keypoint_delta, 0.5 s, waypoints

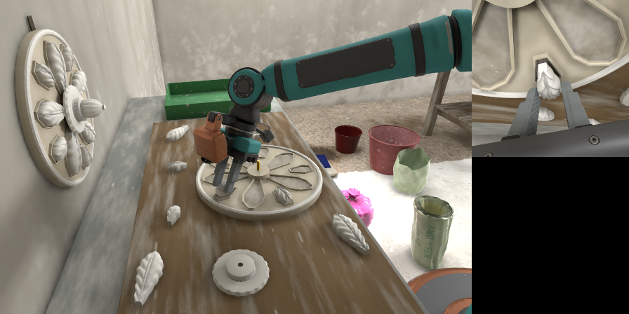R -45 431 618, -32 89 -32, 70 -1 -71, 29. Camera 488, -2 50 86, 100 4 0

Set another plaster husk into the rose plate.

R500509500507500492493500506
